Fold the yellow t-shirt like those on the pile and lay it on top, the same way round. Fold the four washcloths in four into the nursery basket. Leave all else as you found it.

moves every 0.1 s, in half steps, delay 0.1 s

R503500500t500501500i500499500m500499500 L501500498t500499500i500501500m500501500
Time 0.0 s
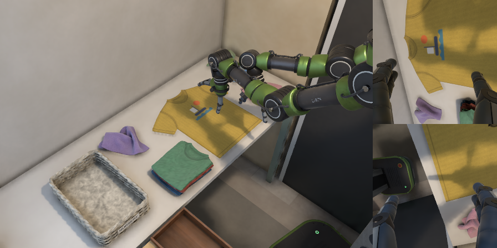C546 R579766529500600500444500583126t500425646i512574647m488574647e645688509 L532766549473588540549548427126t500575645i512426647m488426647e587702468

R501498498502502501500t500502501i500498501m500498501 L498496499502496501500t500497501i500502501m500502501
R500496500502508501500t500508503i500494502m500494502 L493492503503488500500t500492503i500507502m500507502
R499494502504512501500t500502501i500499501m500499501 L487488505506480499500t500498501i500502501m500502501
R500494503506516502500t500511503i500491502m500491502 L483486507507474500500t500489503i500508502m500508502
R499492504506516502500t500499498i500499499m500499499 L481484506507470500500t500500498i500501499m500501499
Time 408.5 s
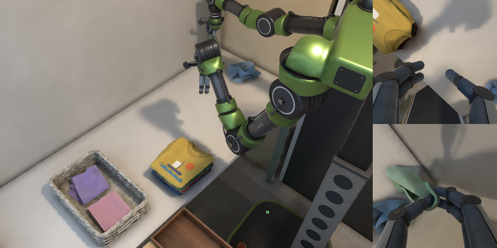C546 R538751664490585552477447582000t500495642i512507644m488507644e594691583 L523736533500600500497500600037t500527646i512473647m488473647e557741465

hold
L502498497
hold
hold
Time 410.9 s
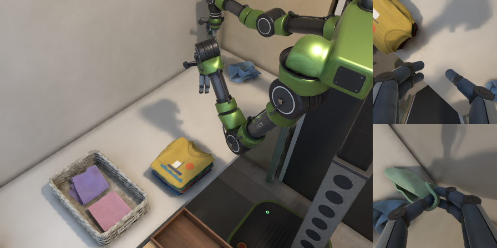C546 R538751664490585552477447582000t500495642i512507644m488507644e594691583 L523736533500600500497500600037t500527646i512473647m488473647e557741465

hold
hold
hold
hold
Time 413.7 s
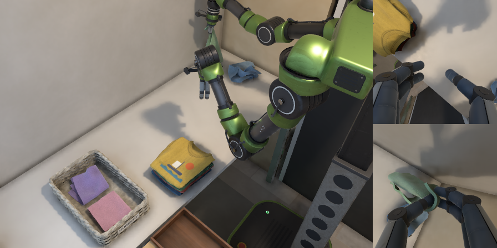C546 R536742661498582557514444582000t500495641i512507644m488507644e596699579 L524743531500600500501500600037t500527646i512473647m488473647e560744460

R502468460497540518500 L505540489500506500500
R502466455495542518500 L506540487500508500500
R503468451492542519500 L506542487500508500500
R506468446492542519500 L506542487502508501500
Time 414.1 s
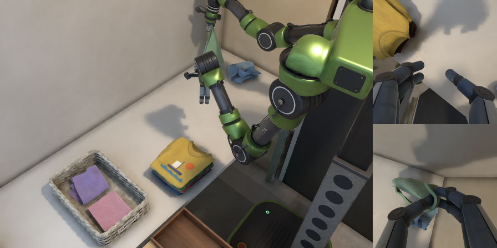C546 R536737655503583555535447577000t500495641i512507644m488507644e596705576 L524749530500600500504500600037t500527646i512473647m488473647e563746456

R507470441490540518500 L506542487502506501500
R510472436489540519500 L506542487500506500500
R510474434486540520500 L506540487500506500500
R511476429486538520500 L505538489500506500500
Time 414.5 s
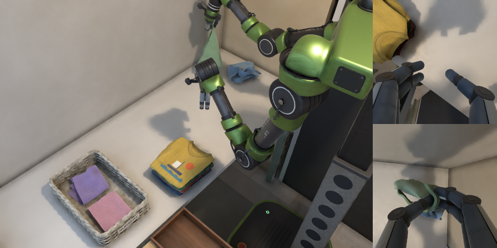C546 R537733647506586550556456570000t500495641i512507644m488507644e598710573 L525755528500600501508499600037t500527646i512473647m488473647e565747452

R511476425485538518500 L507534490500506500500
R514478422485536518500 L507532490500506500500
R516480418482536519500 L507530490500506500500
R517482417482534519500 L504528491
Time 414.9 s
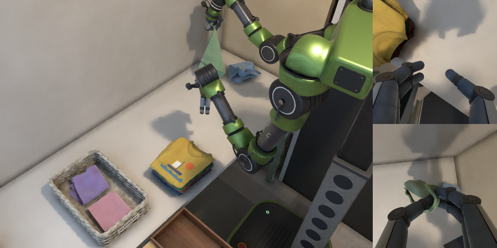C546 R539729636506590542573467560000t500495641i512507644m488507644e600716569 L526761527500600500511500599037t500527646i512473647m488473647e568748448

R518484415480534518500 L503524492502504501500
R519486413479532517500 L502520494
R520486412479530517500 L503514495
R520488412477528516500 L502510497500502500500
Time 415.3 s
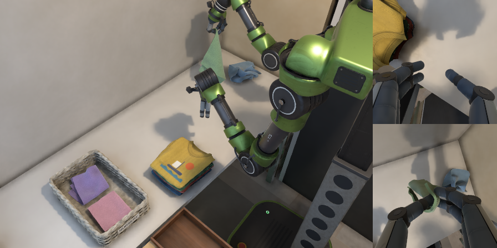C546 R541727623504595532586480548000t500495641i512507644m488507644e603722564 L526765526500600501514499599037t500527646i512473647m488473647e569749446

R520488412478526514500
R522488413478524514500
R524490414479522512500
R524490417479520512500
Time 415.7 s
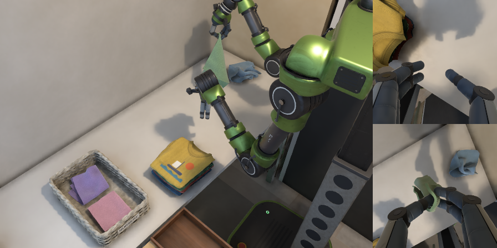C546 R544725610500598521593492537000t500495641i512507644m488507644e606727560 L526766525500600501514499599037t500527646i512473647m488473647e569749446

R525492420480518511500
R524492424480518511500
R522492427481516509500
R521494432481514509500
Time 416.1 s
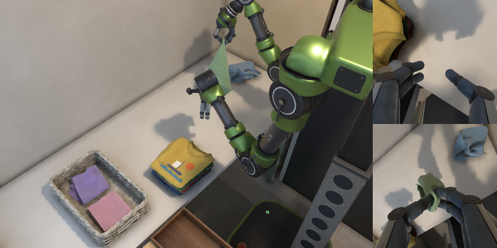C546 R547723597495599511596502527000t500495641i512507644m488507644e609732555 L526766525500600501514499599037t500527646i512473647m488473647e569749446

R520494436483512507500
R519494445485510507500
R514496459489508505500
hold
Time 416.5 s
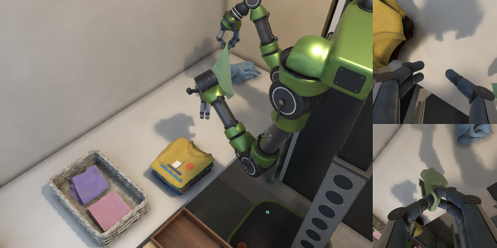C546 R550722587491600503598508520000t500495641i512507644m488507644e612735552 L526766525500600501514499599037t500527646i512473647m488473647e569749446

R505498489
hold
hold
hold
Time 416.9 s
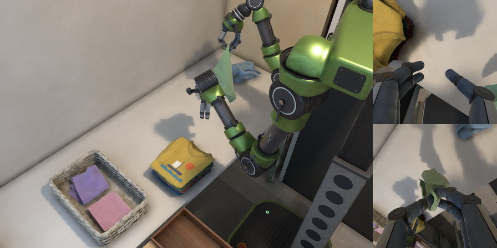C546 R551722584490600500598510518000t500495641i512507644m488507644e613736551 L526766525500600501514499599037t500527646i512473647m488473647e569749446

hold
R501500498
hold
hold
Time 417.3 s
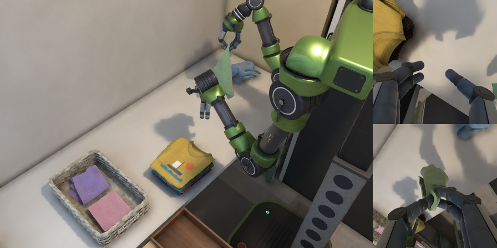C546 R551722584490600500598510518000t500495641i512507644m488507644e613736551 L526766525500600501514499599037t500527646i512473647m488473647e569749446

hold
hold
hold
hold
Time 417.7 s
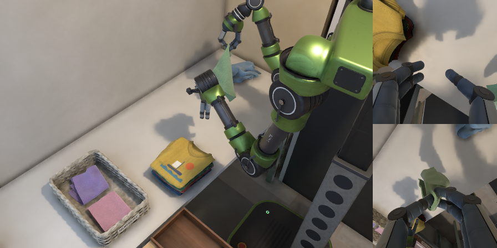C546 R551722585490600500598510518000t500495641i512507644m488507644e613736551 L526766525500600501514499599037t500527646i512473647m488473647e569749446

hold
hold
hold
hold
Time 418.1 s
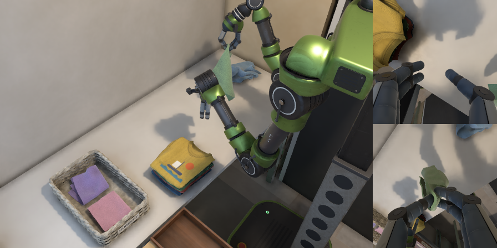C546 R551722585490600500598510518000t500495641i512507644m488507644e613736551 L526766525500600501514499599037t500527646i512473647m488473647e569749446

hold
hold
hold
hold
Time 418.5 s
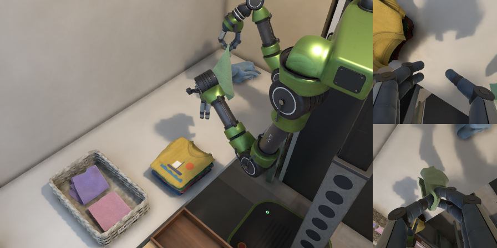C546 R551722585490600500598510518000t500495641i512507644m488507644e613736551 L526766525500600501514499599037t500527646i512473647m488473647e569749446

hold
hold
hold
hold
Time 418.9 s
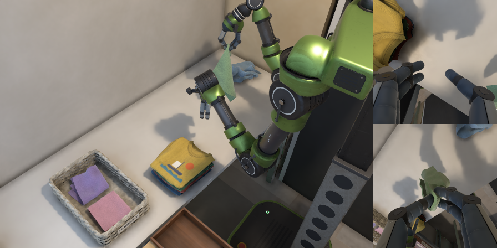C546 R551722585490600500598510518000t500495641i512507644m488507644e613736551 L526766525500600501514499599037t500527646i512473647m488473647e569749446

hold
hold
hold
hold
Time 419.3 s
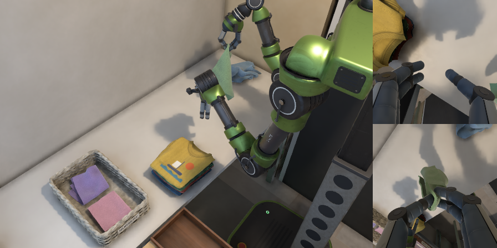C546 R551722585490600500598510518000t500495641i512507644m488507644e613736551 L526766525500600501514499599037t500527646i512473647m488473647e569749446

hold
hold
hold
hold
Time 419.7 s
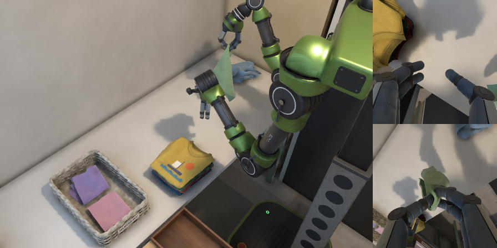C546 R551722585490600500598510518000t500495641i512507644m488507644e613736551 L526766525500600501514499599037t500527646i512473647m488473647e569749446

hold
hold
hold
hold
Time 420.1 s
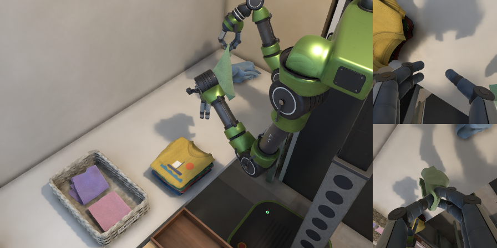C546 R551722585490600500598510518000t500495641i512507644m488507644e613736551 L526766525500600501514499599037t500527646i512473647m488473647e569749446

hold
hold
hold
hold
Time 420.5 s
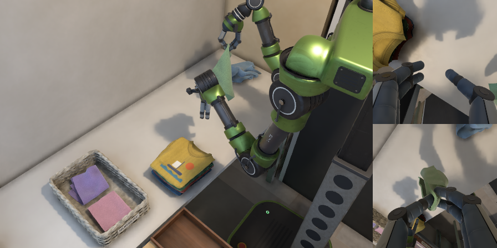C546 R551722585490600500598510518000t500495641i512507644m488507644e613736551 L526766525500600501514499599037t500527646i512473647m488473647e569749446

hold
hold
hold
hold
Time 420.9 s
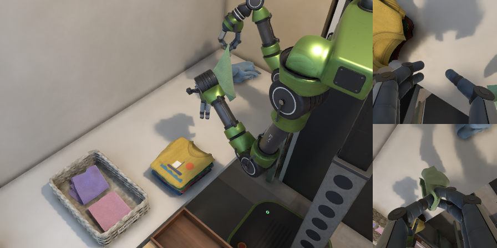C546 R551722585490600500598510518000t500495641i512507644m488507644e613736551 L526766525500600501514499599037t500527646i512473647m488473647e569749446

hold
hold
hold
hold
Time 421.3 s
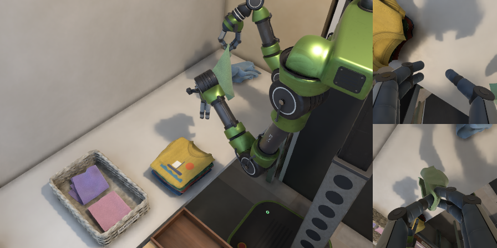C546 R551722585490600500598510518000t500495641i512507644m488507644e613736551 L526766525500600501514499599037t500527646i512473647m488473647e569749446

R503502495500498500500
R507504490502496501500
R513508482503490502500
R517512473508486503500
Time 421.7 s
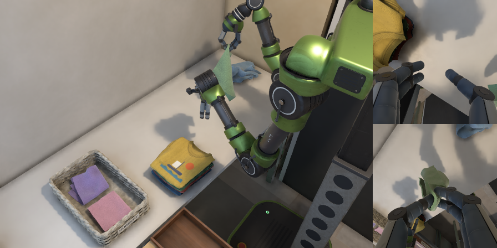C546 R551722584490600500598509519000t500495641i512507644m488507644e613736551 L526766525500600501514499599037t500527646i512473647m488473647e569749446

R524518463509480504500
R527522458511478505500
R531526453511474505500
R532528451512472504500m500483491
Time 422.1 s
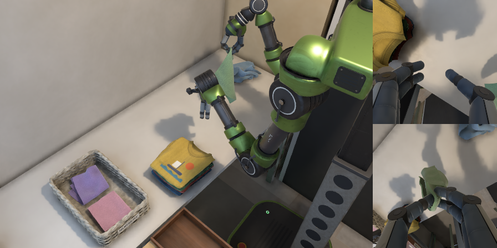C546 R554725580488599503596510527000t500495641i512507644m488507644e617739547 L526766525500600501514499599037t500527646i512473647m488473647e569749446

R532532451512470504500
R531536453512470504500
R529538455512470504500
R526538460510470502500
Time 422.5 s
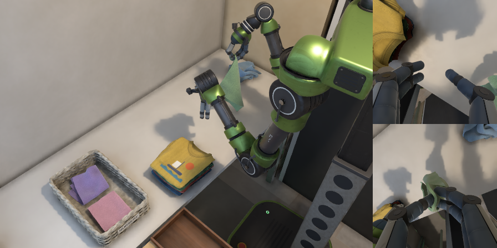C546 R559729573485599508590510542000t500495641i512507644m488507644e623743540 L526766525500600501514499599037t500527646i512473647m488473647e569749446

R522538469509474501500
R516538477507476500500
R508540489504480498500
R501542496503482495500
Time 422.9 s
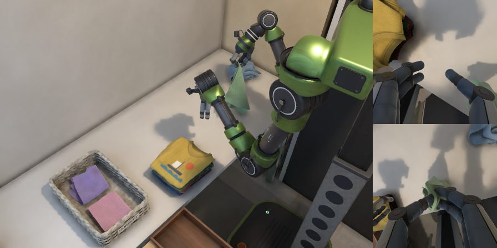C546 R562735568483598511583509555000t500496641i512507644m488507644e629747534 L526766525500600501514499599037t500527646i512473647m488473647e569749446

R493548503502484490500
R489552509502486487500
R482554515502486484500
R480554518502488484500
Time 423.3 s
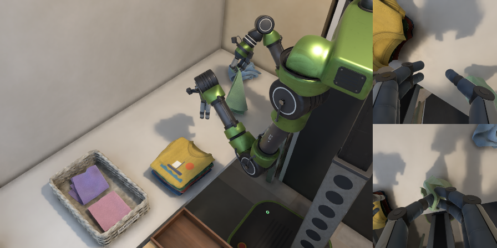C546 R561742568486598511578504563000t500496641i512507644m488507644e631747532 L526766525500600501514499599037t500527646i512473647m488473647e569749446

R477556518500490486500
R478556521499494487500
R475554522
R473554525
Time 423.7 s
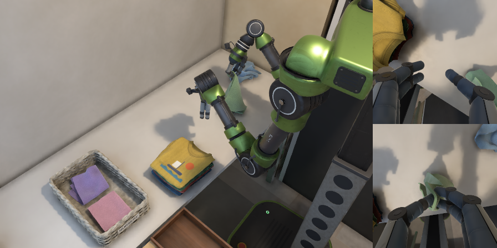C546 R558751571493599510574498567000t500496641i512507644m488507644e629747533 L526766525500600501514499599037t500527646i512473647m488473647e569749446

R472554526497500498500
R469554530
R465552532496502499500
R461552534496504502500
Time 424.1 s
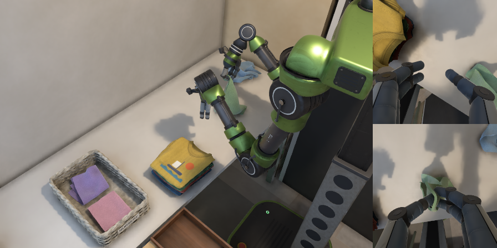C546 R554759575496600509574497567000t500496641i512507644m488507644e627746535 L526766525500600501514499599037t500527646i512473647m488473647e569749446

R457552536496504502500
R457552536495506504500
R456552538495506504500
R455550539495506504500
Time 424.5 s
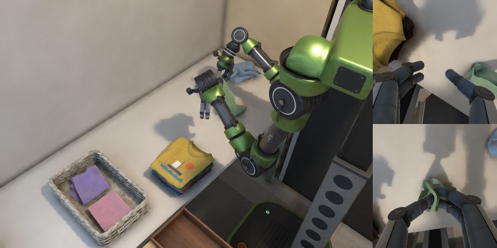C546 R547767581496600506575499566000t500496641i512507644m488507644e624745538 L526766525500600501514499599037t500527646i512473647m488473647e569749446

R456550538495506504500
R455548539495506504500
R455550539495508504500
R452552540495512507500
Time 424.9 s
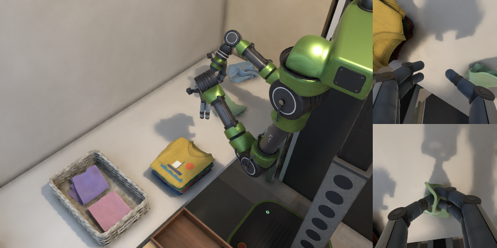C546 R540775586494600503577502563000t500496641i512507644m488507644e620742542 L526766525500600501514499599037t500527646i512473647m488473647e569749446

R448554542493516507500
R446556545491522509500
R442556547490526510500
R442558547489528512500
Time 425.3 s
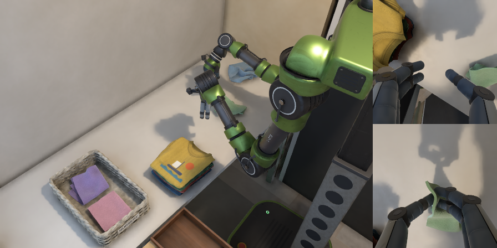C546 R532783593492600500582507557000t500496641i512507644m488507644e616739546 L526766525500600501514499599037t500527646i512473647m488473647e569749446

R443556546489528512500
R446552545489528512500
R452546540490528510500
R459540534491526509500
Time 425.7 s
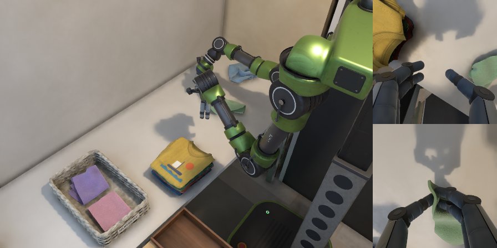C546 R523791600486599495588515544000t500496641i512507644m488507644e610733552 L526766525500600501514499599037t500527646i512473647m488473647e569749446

R467530526494520508500
R477522518497514505500
R488512511
hold
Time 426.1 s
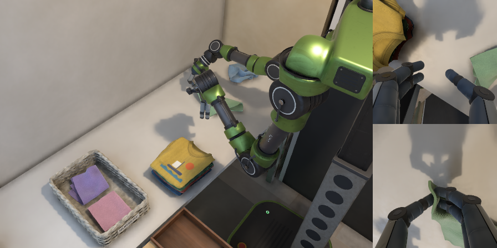C546 R517797605482598493592520533000t500496641i512507644m488507644e606728557 L526766525500600501514499599037t500527646i512473647m488473647e569749446

R499500502500502503500
hold
R501500498
hold
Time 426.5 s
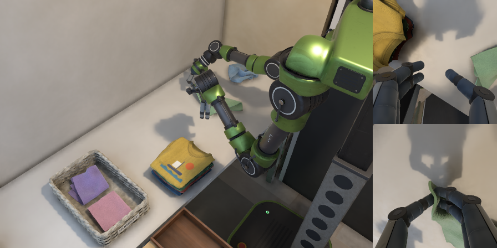C546 R516798606481598493593521531000t500496641i512507644m488507644e605728558 L526766525500600501514499599037t500527646i512473647m488473647e569749446

Lt500498499i500502499m500501499
L503504502500502500500m500502500
L504508508500506500500t500497500i500503500m500503500
L506516519500514500500t500496499i500503499m500503499
L506522529500520500500t500498500i500503500m500503500
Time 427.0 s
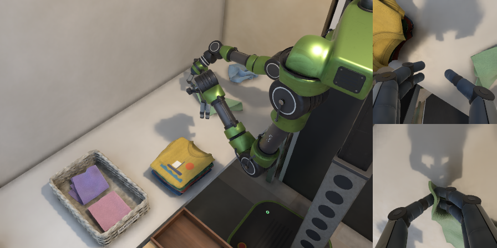C546 R516798606480598493593521531000t500496641i512507644m488507644e605728558 L526766526500600500515500599033t500526645i512475646m488475647e569749446

L508530540499526502500t500496499i500503499m500504499
L510536549499532502500t500491497i500507498m500508498
L514542556499536502500t500499500i500501500m500501500
L515546559500540500500t500493498i500506499m500505499
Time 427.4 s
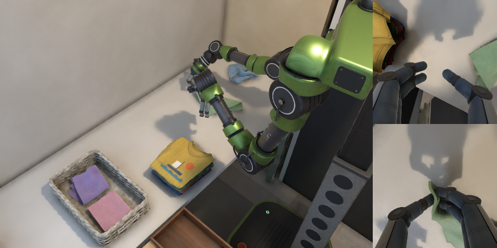C546 R516798606480598493593521531000t500496641i512507644m488507644e605728558 L527770531500600500527500596024t500520644i512479646m488480646e568748449

L515548562500542500500t500502502i500500501m500500501
L514550564500542500500t500498500i500502500m500502500
L515548562500542500500t500490497i500508498m500509498
L515546559500540500500t500501501i500499501m500499501
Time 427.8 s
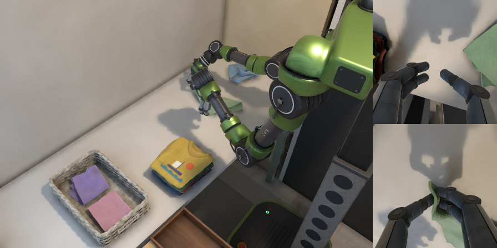C546 R516798606480598493593521531000t500496641i512507644m488507644e605728558 L529777541499600499547501588019t500518644i512482646m488482646e565746455

L516546558500540500500t500495499i500504499m500504499
L516546558501542498500t500503503i500499502m500499502
L516546560503544500500t500499500i500501500m500501500
L518546561503546500500t500492497i500507498m500507498
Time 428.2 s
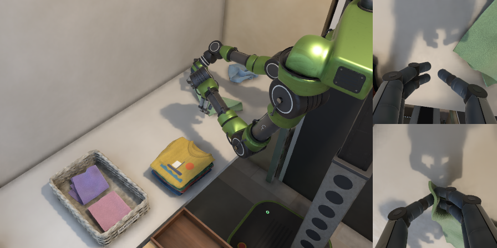C546 R516798606480598493593521531000t500496641i512507644m488507644e605728558 L531785550499600498565502576011t500513644i512485645m488486645e562743463

L518548561503546500500t500501500i500500501m500500501
L517548559501546498500t500495498i500504499m500504499
L517548556501544498500t500503503i500499502m500499502
L514544549501540498500t500499500i500502499m500502499
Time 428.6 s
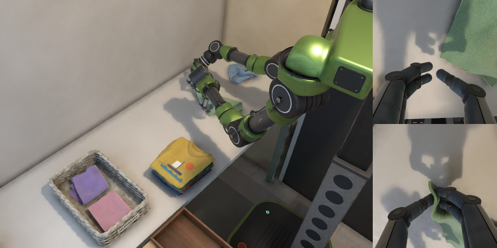C546 R516798606480598493593521531000t500496641i512507644m488507644e605728558 L534792559500600499581501558006t500511643i512487646m488488646e559738473

L512542538501532498500t500490496i500509497m500509497
L510536527503526500500t500501500i500500501m500501500
L507534515t500493497i500506498m500506498
L504530505503510500500t500505503i500498502m500497502
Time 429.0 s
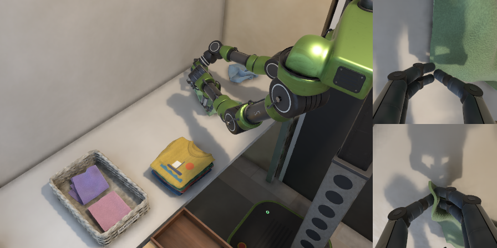C546 R516798606480598493593521531000t500496641i512507644m488507644e605728558 L535799566500600499591500542000t500506642i512493644m488493644e556732482

L502528501t500498500i500503499m500502500
L501526498500504500500t500505503i500497502m500497502
L500520500t500497499i500503499m500503499
L501516498500502500500t500504502i500497501m500498501
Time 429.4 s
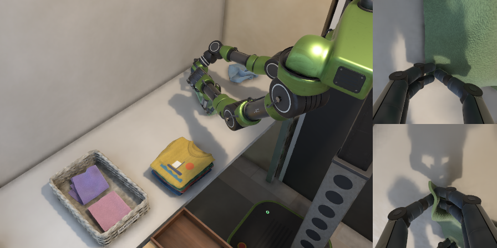C546 R516798606480598493593521531000t500496641i512507644m488507644e605728558 L536803567501600500593499538000t500508643i512493645m488493645e555730484

Lt500499500i500501500m500501500
L500506497t500497499i500502499m500502499
L498506496500502500500t500497499
L495506494500504500500t500499500i500502500m500502500
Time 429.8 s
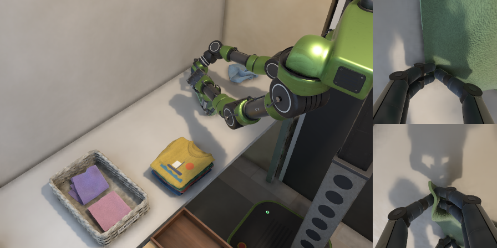C546 R516798606480598493593521531000t500496641i512507644m488507644e605728558 L536805567501600500593499537000t500507644i512493645m488493645e555729485

L489504492500508500500
L482504487500512500500i500500501m500500501
L477504484500516500500
L473504483500518500500t500501501
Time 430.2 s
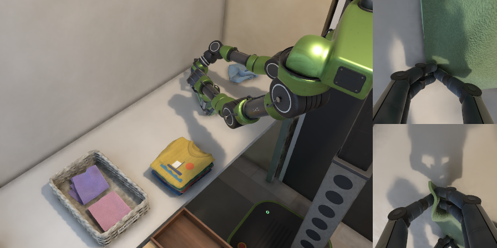C546 R516798606480598493593521531000t500496641i512507644m488507644e605728558 L534805567501600501594499534000t500507644i512495645m488495645e554729485

L471504482500518500500i500498501m500498501
L471504482500518500500
L470504484497518500500
L472504485497518500500t500501500i500497501
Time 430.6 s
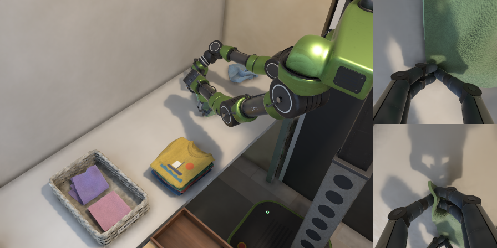C546 R516798606480598493593521531000t500496641i512507644m488507644e605728558 L530805565501600501597499525000t500508644i512495645m488495645e551727486

L470506487499518502500m500498501
L468506487500518500500
L468506487500518500500t500501501
L469504488500516500500
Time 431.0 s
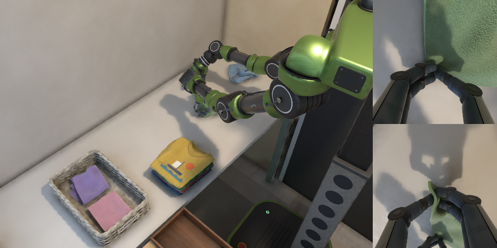C546 R516798606480598493593521531000t500496641i512507644m488507644e605728558 L526805563501600501599499516000t500508644i512495645m488495645e548724488

L476504488499514502500
L482504490499510502500m500498501
L489500492t500501500i500497501m500497501
L493492495499504502500t500503500i500495501m500495501
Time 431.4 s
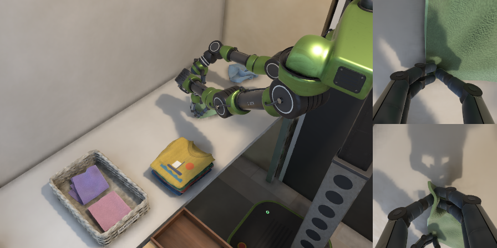C546 R516798606480598493593521531000t500496641i512507644m488507644e605728558 L522805562501600501600499508000t500509645i512494645m488495645e545720491

L498484496t500504501i500494502m500494501
L500478497499500504500t500505501i500493501m500492501
L502476497t500505501i500494501m500493501
L505480496499500504500t500504500m500495500
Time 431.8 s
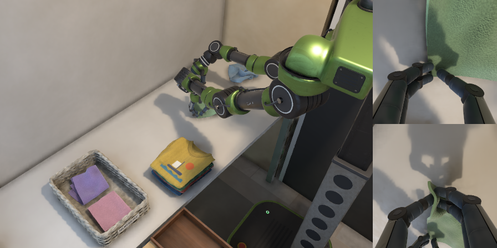C546 R516798606480598493593521531000t500496641i512507644m488507644e605728558 L521803562500600500600500506006t500513645i512489646m488489646e545720490

L507484497t500504500i500496500m500496500
L510486500500500503500t500503500i500497500m500497500
L513488499500500503500t500505500i500495500m500495500
L516490499
